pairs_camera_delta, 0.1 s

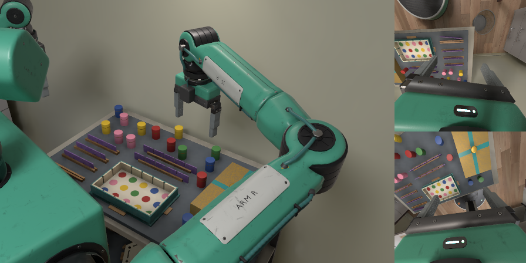R -4 -25 966, -4 81 58, 72 43 -55, 110. L -461 -133 1070, -4 81 58, -71 -43 55, 110. Base. Camera 858, 5 -81 -58

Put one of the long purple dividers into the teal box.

R: position x=+6 y=+1 z=+8 rotation rx=-0.3 ry=-0.2 rz=+0.4 | L: position x=+6 y=-1 z=+7 rotation rx=-0.4 ry=-0.2 rz=+0.4 | base forward=+0 left=+0 turn_left=+0.2
